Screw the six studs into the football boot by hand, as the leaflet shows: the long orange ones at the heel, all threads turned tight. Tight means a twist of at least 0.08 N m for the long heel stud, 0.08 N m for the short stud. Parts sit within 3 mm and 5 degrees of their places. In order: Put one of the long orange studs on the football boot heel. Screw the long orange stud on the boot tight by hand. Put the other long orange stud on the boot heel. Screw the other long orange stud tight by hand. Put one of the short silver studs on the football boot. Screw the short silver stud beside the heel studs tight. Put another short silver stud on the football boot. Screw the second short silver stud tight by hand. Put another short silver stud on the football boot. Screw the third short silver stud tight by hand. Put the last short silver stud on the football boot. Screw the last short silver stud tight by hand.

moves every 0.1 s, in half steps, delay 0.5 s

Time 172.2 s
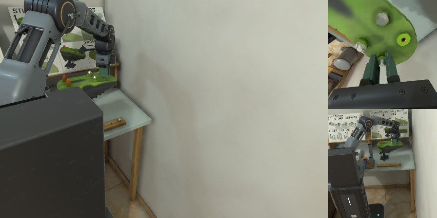C534 R451622480501600499519501598016e434539404

R500504500502612501500
R500504500500612500500
R500504500500612500500
R500504500500610500500
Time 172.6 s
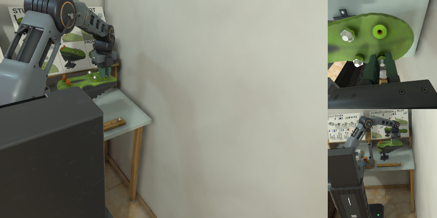C534 R451622480501600499578500563016e434539404

R500504500500612500500
R500504500501612498500
R500504500501610498500
R500504500500610500500
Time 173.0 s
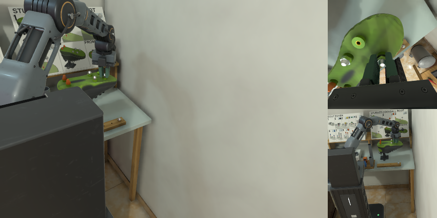C534 R451622480501600499599499489016e435539404

R500504500500612500500
R500504500500612500500
R500504500502612499500
R500504500501612498500
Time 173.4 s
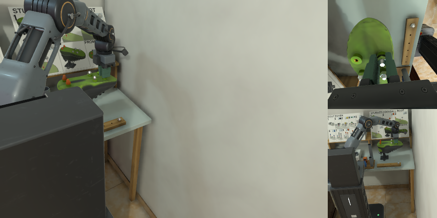C534 R451622480501600499562498422016e434539404

R500504500500612500500
R500504500500610500500
R500504500500610500500
R500504500501608498510
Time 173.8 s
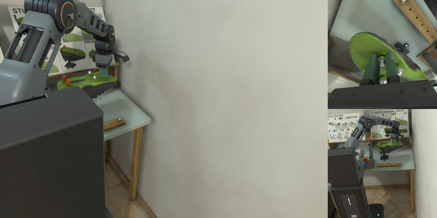C534 R451622480501600499478499402016e434539404

R500504500501594498509
R500504500502572501500
R500504500500540500500
hold
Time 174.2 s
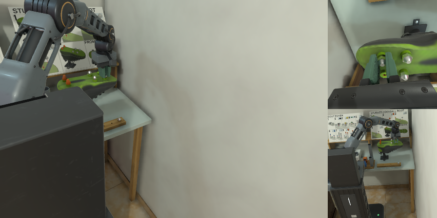C534 R451622480500600498415500447016e435539404

hold
R500498500500492500500
R500498500500452500500
R500500500500410500500
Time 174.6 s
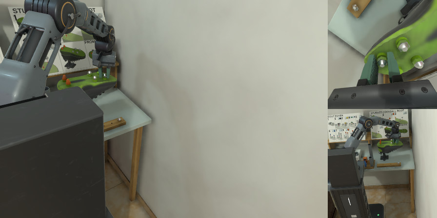C534 R451623480500600499400500496025e435539404

R500500500500390500500
R500500500499386502500
R500498500499384502500
R500500500500384500500
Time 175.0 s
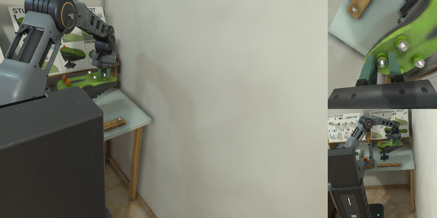C534 R451623480501600498401500483025e434539404

R500500500500384500500
R498500499498384499500
R500498500498384499500
R500498500498384501500
